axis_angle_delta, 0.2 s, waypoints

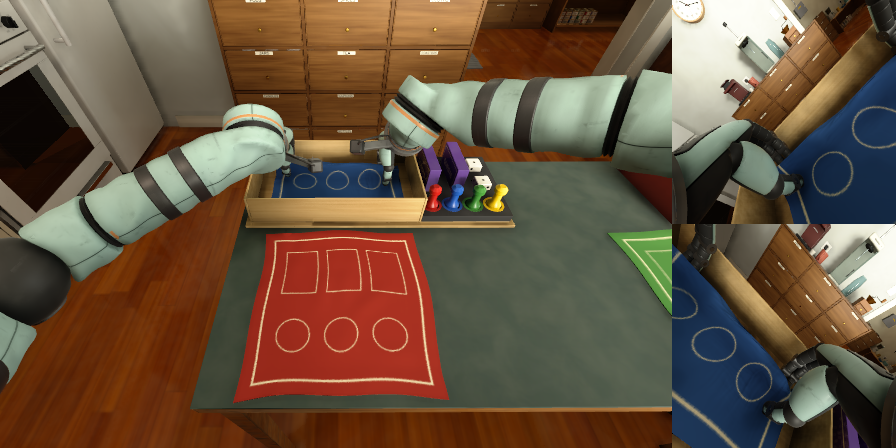R 729 -91 29, 0 0 -100, 100 0 0, 27, tips 13 19 104, 18 59 105, 3 59 105. L 749 94 33, 26 0 -97, -97 0 -26, 20, tips 13 -23 104, 18 -55 105, 3 -56 105. Base. Head 0 28. Camera 267 0 402, 66 0 -75, 0 -100 0

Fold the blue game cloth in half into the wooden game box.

right position: 0.2 0.1 1.2; gripper: 2.7; thumb: 0.0 0.0 0.0; index: 0.0 0.1 0.0; middle: 0.0 0.0 0.0
left position: 0.0 0.0 1.1; rotation: 0.03 1.00 0.03 0.7; gripper: 2.0; thumb: 0.0 0.1 0.0; index: 0.0 0.0 0.0; middle: 0.0 0.0 0.0
base: 0.0 0.0 0.0
